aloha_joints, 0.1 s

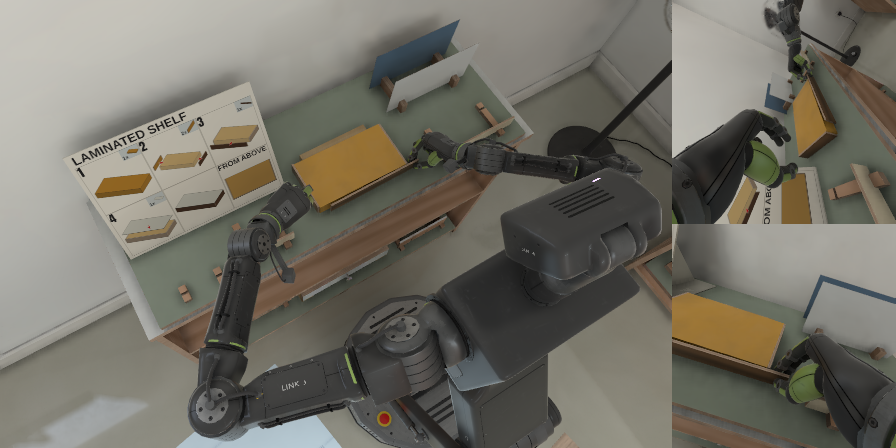R joints 23 52 -50 120 16 -50 76, 455 -148 47, 17 40 -90, 99 -7 16, 2, tips 15 36 124, 24 53 126, 6 53 126, -10 43 56, -22 42 51. L joints 47 75 -57 116 109 -32 -71, 455 217 167, 51 -18 -84, -9 96 -26, 34, tips 15 -22 124, 23 -71 126, 6 -72 125, -10 -40 66, -21 -39 59. Torso joints 436. Base. Camera 24 417 1222, 30 -23 -93, -50 -86 5
[0.816, 1.316, -1.000, 2.032, 1.894, -0.562, -1.245, 0.36, 0.015, -0.022, 0.124, 0.023, -0.071, 0.126, 0.006, -0.072, 0.125, -0.010, -0.040, 0.066, -0.021, -0.039, 0.059, 0.395, 0.904, -0.872, 2.101, 0.278, -0.878, 1.333, 0.02, 0.015, 0.036, 0.124, 0.024, 0.053, 0.126, 0.006, 0.053, 0.126, -0.010, 0.043, 0.056, -0.022, 0.042, 0.051, 0.436, 0.000, 0.000, 0.000]

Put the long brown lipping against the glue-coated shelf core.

[0.817, 1.315, -1.000, 2.032, 1.893, -0.562, -1.245, 0.35, 0.015, -0.022, 0.124, 0.023, -0.071, 0.126, 0.006, -0.072, 0.125, -0.010, -0.040, 0.066, -0.021, -0.039, 0.059, 0.394, 0.903, -0.872, 2.098, 0.276, -0.876, 1.334, 0.12, 0.015, 0.029, 0.124, 0.024, 0.062, 0.126, 0.006, 0.062, 0.125, -0.010, 0.043, 0.057, -0.022, 0.042, 0.051, 0.436, 0.000, 0.000, 0.000]
